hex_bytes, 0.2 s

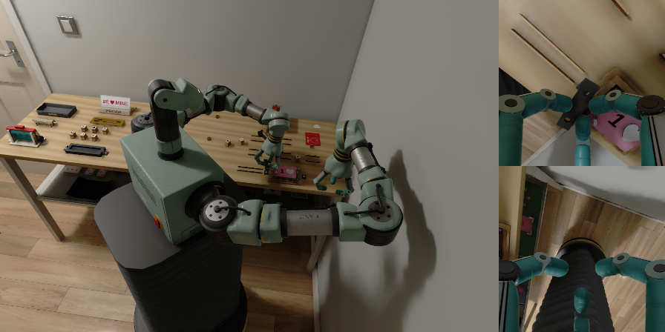R 317 760 696, 0 100 0, -31 0 -95, 36, tips 0 -26 133, 23 13 133, -23 13 133. L 129 934 986, -10 100 1, 41 3 91, 19, tips 0 18 132, 18 -10 133, -13 -6 131. Base. Camera 990, 3 69 72, 100 -5 0

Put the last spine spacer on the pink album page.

807802802800800800BDF8008008008008008008008008006E48308407FA814949F75800800800800800800800800800800800800
